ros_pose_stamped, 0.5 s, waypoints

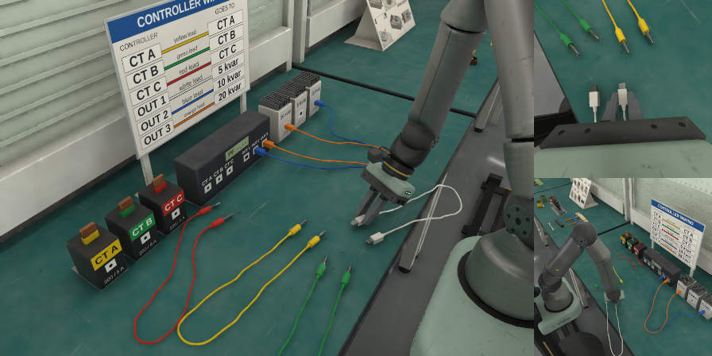R 338 -108 25, 24 47 -85, 89 -45 0, 15. Base. Camera 139 584 684, 44 -65 -62, -83 -56 0
pose: {position: {x: 0.3376, y: -0.1085, z: 0.0253}, orientation: {x: -0.819, y: -0.503, z: -0.234, w: 0.144}}
gripper: {position: 0.0148}
base: {forward: 0.0000, left: 0.0000, turn_left: 0.000}

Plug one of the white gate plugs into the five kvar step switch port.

pose: {position: {x: 0.3931, y: -0.1827, z: 0.0831}, orientation: {x: -0.876, y: -0.396, z: -0.250, w: 0.116}}
gripper: {position: 0.0000}
